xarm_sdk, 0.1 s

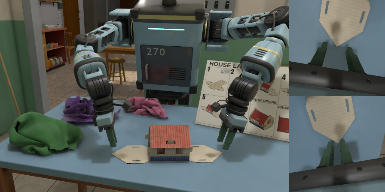R 606 -109 52, -6 21 -98, 97 24 -1, 16. L 505 275 48, 5 -20 -98, -96 -27 0, 44. Base. Camera 1328 151 490, -92 -19 -33, -21 98 2
right.set_servo_cartesian([606.5, -108.6, 52.4, -179.6, -12.4, 103.7])
right.set_gripper_position(122)
left.set_servo_cartesian([505.0, 274.6, 47.8, 179.9, -12.1, -74.5])
left.set_gripper_position(341)
base.move(0.0, 0.0, 0.0)

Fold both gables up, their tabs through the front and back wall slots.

right.set_servo_cartesian([606.3, -109.5, 47.4, -179.7, -12.2, 104.8])
left.set_servo_cartesian([504.9, 274.2, 47.3, 179.8, -12.1, -74.5])
